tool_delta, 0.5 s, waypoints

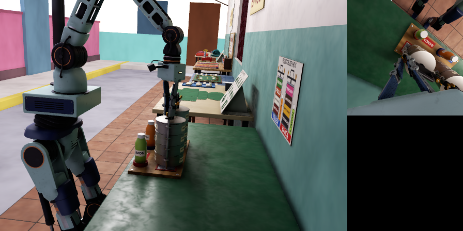R -1 289 1200, 0 100 1, -67 -1 74, 13. Base. Camera 548, 1 25 97, 100 -5 0

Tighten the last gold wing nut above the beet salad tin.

R500500500500501573487 B500500500
